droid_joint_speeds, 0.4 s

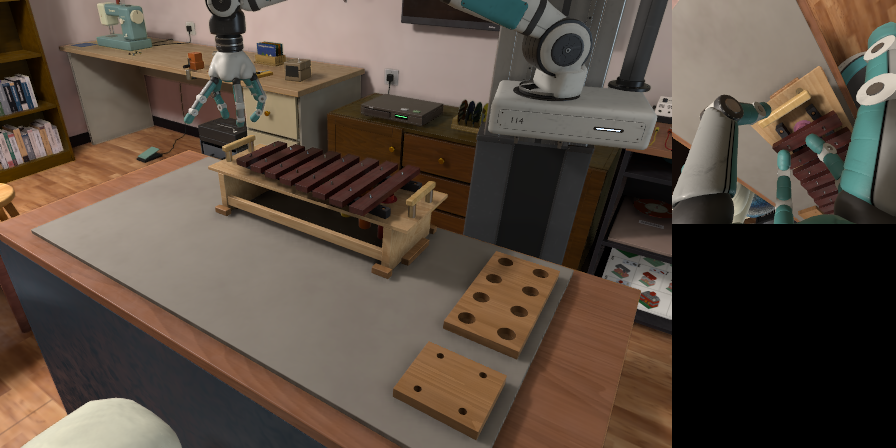R joints 69 58 46 0 76 -145, 325 -674 221, 0 0 -100, 23 97 0, 60, tips 0 -38 147, 113 -36 129, 22 31 147, -22 31 147, -113 -37 129. Torso joints 711. Base. Camera 1286 -54 571, -81 -31 -50, -36 93 0

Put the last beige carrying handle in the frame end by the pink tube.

done
